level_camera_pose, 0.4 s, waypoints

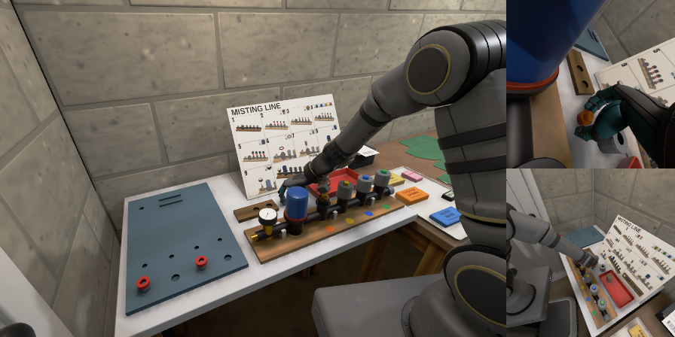R 109 449 562, 0 100 0, -88 0 48, 34, tips 13 16 105, 20 62 106, 5 63 105. Camera 1283, -1 50 87, 100 3 0
R527612391500600500412500548034t500500500i500500500m500500500

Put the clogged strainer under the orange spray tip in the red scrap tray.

R527606391500600500412500548036t500499500m500501500
